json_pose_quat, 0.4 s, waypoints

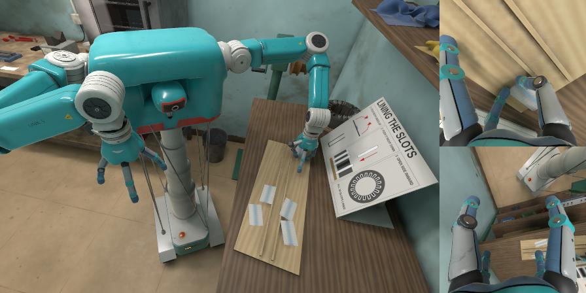R 401 -125 1184, 0 0 -100, 0 100 0, 126, tips 0 -73 123, 72 0 123, 0 72 123, -72 0 123. L 285 515 922, 1 0 -100, -63 -78 -1, 18, tips 0 15 123, 96 0 108, 0 -16 123, -96 0 108. Base. Camera 767 -35 1605, -66 24 -71, 31 95 3
{"right": {"position": [0.401, -0.125, 1.184], "rotation": [0.002, 0.000, -1.000, 0.001], "gripper": 0.126, "thumb": [0.000, -0.073, 0.123], "index": [0.072, 0.000, 0.123], "middle": [0.000, 0.072, 0.123], "ring": [-0.072, 0.000, 0.123]}, "left": {"position": [0.285, 0.515, 0.922], "rotation": [0.003, -0.942, 0.335, -0.004], "gripper": 0.018, "thumb": [0.000, 0.015, 0.123], "index": [0.096, 0.000, 0.108], "middle": [0.000, -0.016, 0.123], "ring": [-0.096, 0.000, 0.108]}, "base": [0.000, 0.000, 0.000]}

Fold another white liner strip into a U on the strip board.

{"right": {"position": [0.401, -0.124, 1.185]}, "left": {"position": [0.273, 0.524, 0.919], "rotation": [0.004, -0.942, 0.336, 0.001], "gripper": 0.022, "thumb": [0.000, 0.019, 0.125], "index": [0.095, 0.000, 0.109], "middle": [0.000, -0.017, 0.124], "ring": [-0.096, 0.000, 0.109]}}
